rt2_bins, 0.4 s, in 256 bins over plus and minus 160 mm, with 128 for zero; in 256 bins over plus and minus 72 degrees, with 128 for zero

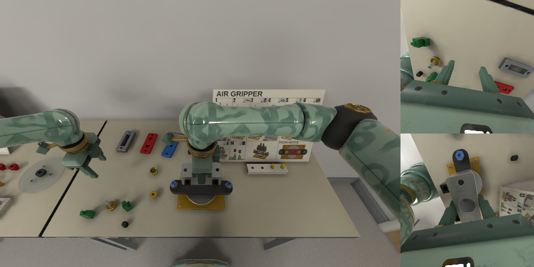R 362 -4 164, 0 0 -100, 100 0 0, 48. L 418 361 102, 1 0 -100, 100 0 1, 59. Base. Head 0 48. Camera 132 0 592, 67 0 -74, 0 -100 0

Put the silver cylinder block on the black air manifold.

0 128 128 93 128 128 128 168 128 128 128 128 128 128 119 128 128 128 128 128
